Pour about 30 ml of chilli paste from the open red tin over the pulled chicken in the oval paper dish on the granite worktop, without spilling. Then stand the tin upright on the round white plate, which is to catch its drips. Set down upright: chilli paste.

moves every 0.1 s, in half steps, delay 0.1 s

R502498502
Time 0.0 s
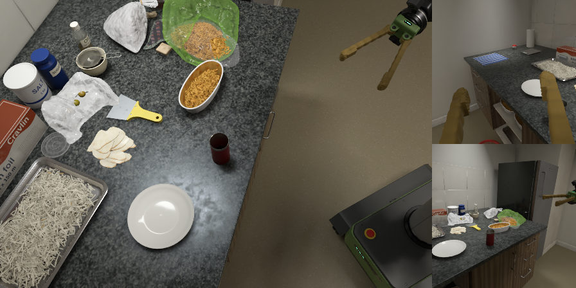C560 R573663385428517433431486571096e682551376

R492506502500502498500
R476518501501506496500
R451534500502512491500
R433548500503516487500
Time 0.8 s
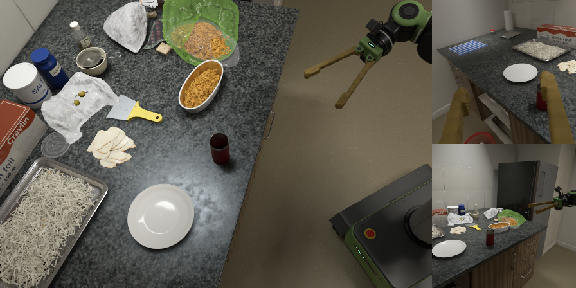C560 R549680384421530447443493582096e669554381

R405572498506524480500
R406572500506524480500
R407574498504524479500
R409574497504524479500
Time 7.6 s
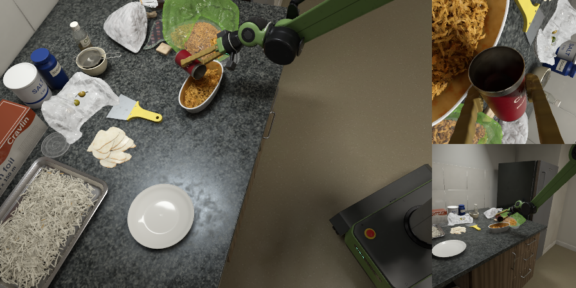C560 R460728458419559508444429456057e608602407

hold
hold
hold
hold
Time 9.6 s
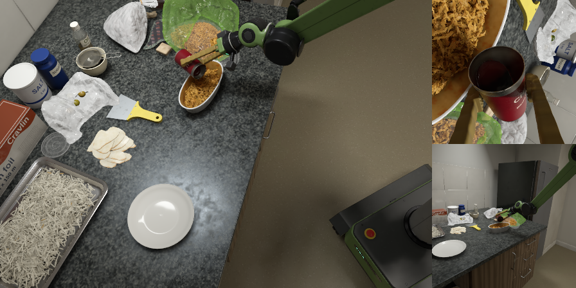C560 R460728458419558509445429456057e608603407

hold
hold
hold
hold
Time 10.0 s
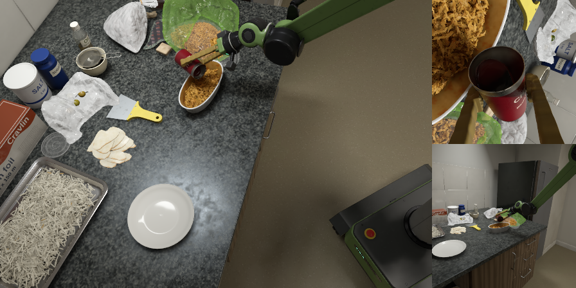C560 R460728458419558509445429456057e608603407

hold
R502496500505498503500
R502496498510494506500
R500496498513492514500
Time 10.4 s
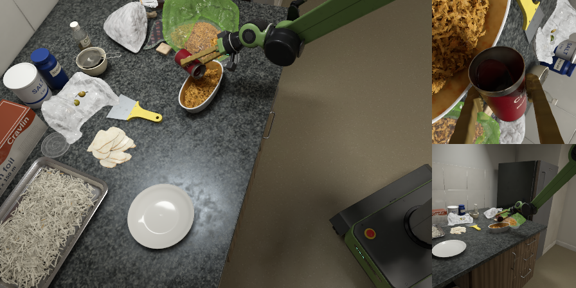C560 R460728458417556509447430452057e608603407

R498496500518490519500
R500498498521490520500
R503496495521490522500
R505494495521492522500
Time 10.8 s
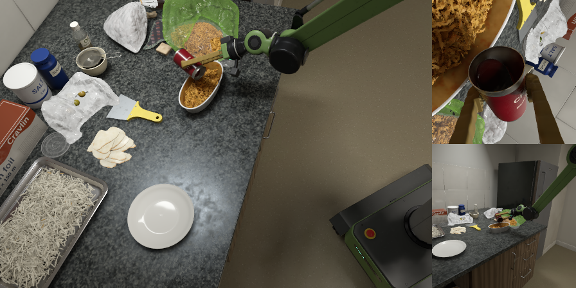C560 R460728457410543510460430440057e606606408

R505490495516494519500
R505486495512496516500
R506484499508498510500
R504488501
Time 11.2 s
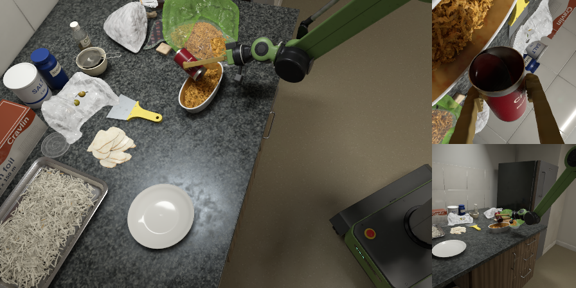C560 R460726456405530510471433431057e605609409

hold
hold
hold
hold
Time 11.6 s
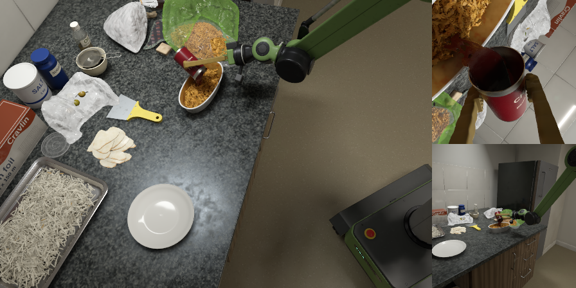C560 R460725456405529511472434430057e605609409

hold
hold
hold
hold
